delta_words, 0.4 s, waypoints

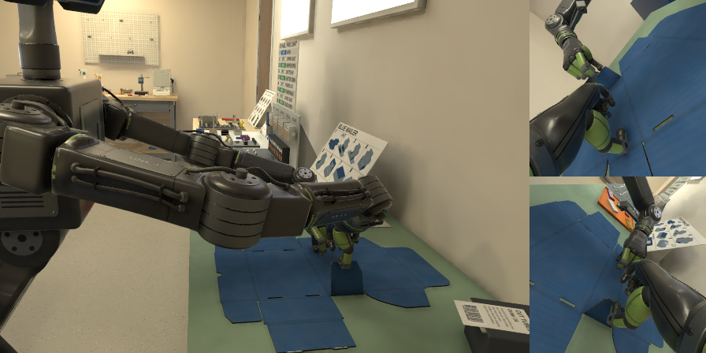R 174 406 833, 7 99 13, -17 -11 98, 23, tips 15 22 104, 16 77 107, 6 43 74, -10 40 66, -21 39 60. L 159 463 966, 24 92 -32, -8 34 94, 29, tips 15 -17 107, 16 -77 108, 6 -43 74, -10 -40 66, -21 -39 60. Base. Camera 473, 1 26 97, 100 -4 0

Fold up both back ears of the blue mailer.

R left 4 down 29 away 24 tipaway 14 ccw 2 tipright 2 open 6t501493502i500500500m500500500r500500500l500500500 L left 2 down 13 tipnear 1 open 1t504502499i500501500m500500500r500500500l500500500 B500500500
